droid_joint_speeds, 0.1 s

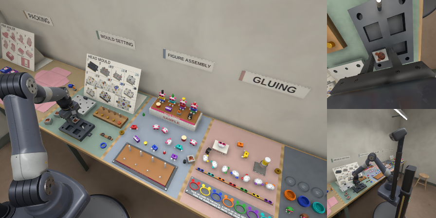R joints -34 49 83 0 49 126, 460 274 838, -1 -1 -100, -100 3 1, 43. Torso joints 491. Base. Camera 48 -525 1736, 61 29 -74, 43 -90 0

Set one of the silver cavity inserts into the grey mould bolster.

[-0.04, -0.14, -0.01, 0.00, 0.15, 0.04, 0.60, 0.000, 0.000, 0.000, 0.00]
